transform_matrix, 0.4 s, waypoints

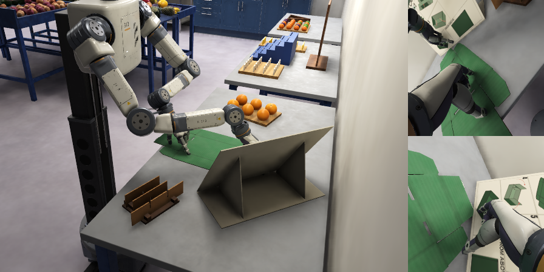R 670 -186 891, -2 -23 -97, 96 28 -9, 69, tips 15 -12 123, 12 100 124, 6 44 75, -10 40 66, -22 39 60. L 351 -94 863, 5 13 -99, -88 48 1, 67, tips 11 7 123, 15 -107 123, 6 -44 74, -10 -40 66, -22 -39 60. Base. Camera 700 -1262 1624, -17 85 -50, 97 22 4
right matrix: -0.291 0.956 -0.025 0.670 0.933 0.279 -0.226 -0.186 -0.209 -0.089 -0.974 0.891; gripper: 0.069; thumb: 0.015 -0.012 0.123; index: 0.012 0.100 0.124; middle: 0.006 0.044 0.075; ring: -0.010 0.040 0.066; little: -0.022 0.039 0.060
left matrix: -0.473 -0.880 0.052 0.351 -0.871 0.475 0.126 -0.094 -0.135 0.014 -0.991 0.863; gripper: 0.067; thumb: 0.011 0.007 0.123; index: 0.015 -0.107 0.123; middle: 0.006 -0.044 0.074; ring: -0.010 -0.040 0.066; little: -0.022 -0.039 0.060
base: 0.000 0.000 0.000

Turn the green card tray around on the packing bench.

right matrix: -0.283 0.958 -0.041 0.670 0.936 0.267 -0.231 -0.190 -0.210 -0.104 -0.972 0.886; gripper: 0.067; index: 0.014 0.094 0.126; middle: 0.006 0.044 0.074; ring: -0.010 0.041 0.067; little: -0.021 0.039 0.060
left matrix: -0.462 -0.884 0.068 0.350 -0.876 0.467 0.123 -0.089 -0.140 -0.003 -0.990 0.846; thumb: 0.021 0.008 0.123; index: 0.014 -0.109 0.121; ring: -0.011 -0.039 0.067; little: -0.021 -0.038 0.060
